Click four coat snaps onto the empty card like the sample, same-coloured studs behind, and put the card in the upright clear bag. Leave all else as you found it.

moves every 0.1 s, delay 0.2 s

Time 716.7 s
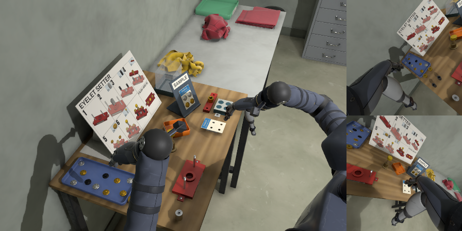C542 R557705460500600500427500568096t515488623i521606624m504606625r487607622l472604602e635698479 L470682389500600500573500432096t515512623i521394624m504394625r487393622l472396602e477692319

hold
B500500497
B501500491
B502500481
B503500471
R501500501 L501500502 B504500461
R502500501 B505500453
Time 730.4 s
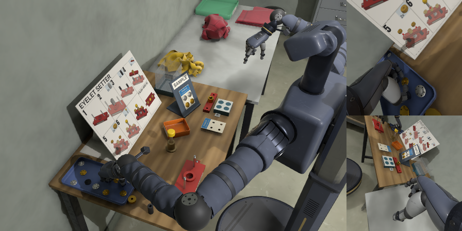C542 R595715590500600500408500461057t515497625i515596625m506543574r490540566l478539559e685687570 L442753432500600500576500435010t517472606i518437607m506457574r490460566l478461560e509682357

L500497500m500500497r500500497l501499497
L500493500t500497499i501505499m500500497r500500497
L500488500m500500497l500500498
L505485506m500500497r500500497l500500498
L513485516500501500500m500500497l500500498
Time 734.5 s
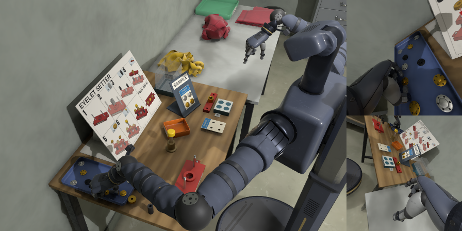C542 R595715590500600500408500460057t515497625i515596625m506543574r490540566l478539559e685687570 L434753419499600500599501486016t517475606i517432608m506457574r490460566l479461560e509681357

Lt501495500i501505500
L501501500
Li500504500
Lt500502500i499500500
Lt500500499i500503499m500500498r500500499l500500499
Lt500498498i501504498m500500497r500500497l501500497
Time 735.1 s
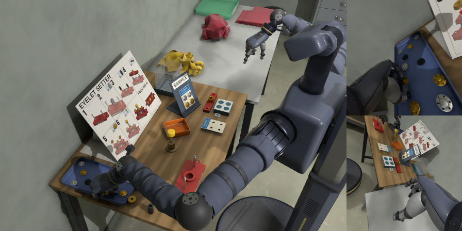C542 R595715590500600500408500460057t515497625i515596625m506543574r490540566l478539559e685687570 L434753418500600500599500486010t517471606i518435607m506457574r490460566l479461560e509681357

L500499500t500496499i501505499m500500497
L500495500m500500497r500500497
L500487500t500497499m500500497r500500497l501500497
L500481500t500499499i500503499m500500497
L500485500i500502499m500500497r500500497
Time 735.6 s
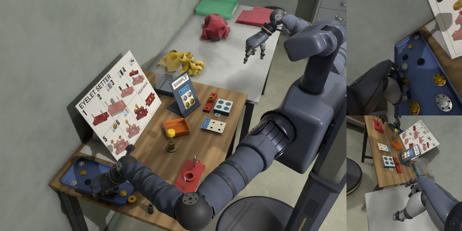C542 R595715590500600500408500460057t515497625i515596625m506543574r490540566l478539559e685687570 L434753418500600500599500486010t518471606i518436608m506457571r490460563l479461557e509681356

Lr499499498l500499499
L500499500r499499499l499499500
hold
hold
hold
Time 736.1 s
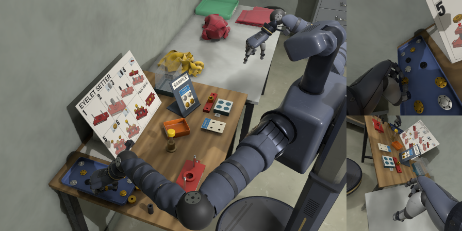C542 R595715590500600500408500460057t515497625i515596625m506543574r490540566l478539559e685687570 L434747419500600500599500486010t518471606i518436608m506456567r490459560l479460554e510679356

L507496509
L515492518500501500500
L523487528500505500500
L529484535500510500500
L531483538500512500500
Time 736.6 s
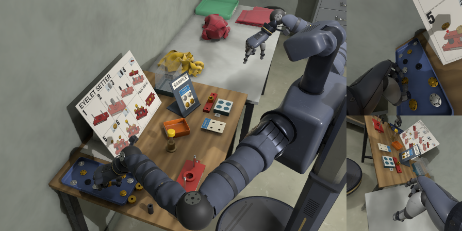C542 R595715590500600500408500460057t515497625i515596625m506543574r490540566l478539559e685687570 L438745424500600500599500485010t518471606i518436608m506456567r490459560l478460555e510679356

L531483538500512499500
L531483539500512499500t500498499i501504498
L531483539500512500500t500499499i501503498r500499499l501499499
L532484539500513500500
L531484539500513500500
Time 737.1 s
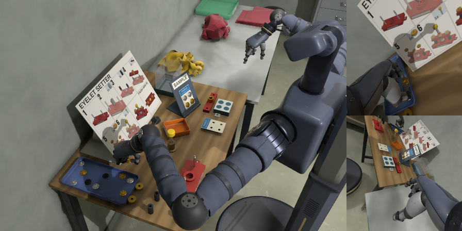C542 R595715590500600500408500460057t515497625i515596625m506543574r490540566l478539559e685687570 L455735445500600500593500464010t518471606i518436608m506456567r490459560l478460555e507684359

L531484539500512499500i500503499e484523525
L531485539500512499500r500500501l500501501e483521530
L532487539500512500500
L534489539500512500500m500500501
L535492539500512500500
